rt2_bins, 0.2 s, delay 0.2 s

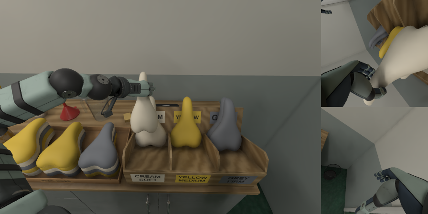R 447 -411 1341, 1 -1 -100, 91 -42 1, 81, tips 13 -10 103, 18 89 104, 3 90 105, -11 90 102. L 535 277 1224, 78 30 -54, -36 93 1, 34, tips 13 -15 104, 17 -62 105, 3 -61 105, -10 -59 102. Base. Head 23 41. Camera 131 34 1549, 69 29 -66, 39 -92 0

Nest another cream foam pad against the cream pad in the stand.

0 128 128 128 128 128 128 0 128 128 128 128 128 128 128 128 128 128 128 128 129 127 127 128 128 128 201 128 128 128 128 128 128 128 128 128 128 128 128 128 128 128 128 128
